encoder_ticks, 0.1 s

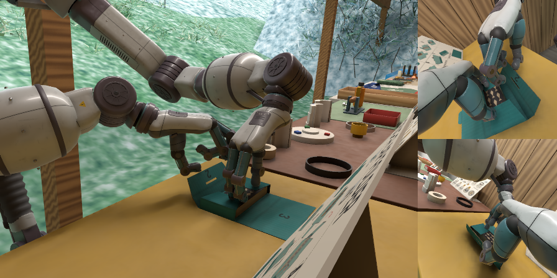R joints 51 16 -64 104 3 -47 43, 633 244 67, 31 35 -88, 71 53 46, 29, tips 22 24 134, 24 93 137, 9 55 93. L joints 53 34 -28 79 79 -88 -69, 717 250 43, 0 0 -100, -3 100 0, 64, tips 21 -14 153, 29 -99 155, 6 -98 154. Torso joints 523. Base. Camera 1030 -337 335, -55 78 -28, 81 59 5
2624,2225,1317,3226,2088,1515,2536,29,22,24,134,24,93,137,9,55,93,2656,2439,1724,2947,2945,1051,1263,64,21,-14,153,29,-99,155,6,-98,154,523,0,0,2048

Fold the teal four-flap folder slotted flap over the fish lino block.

2539,2193,1346,3281,1930,1432,2587,30,22,24,134,24,93,137,9,55,93,2655,2437,1722,2942,2942,1054,1258,56,22,-20,153,29,-95,155,7,-98,154,522,0,0,2048
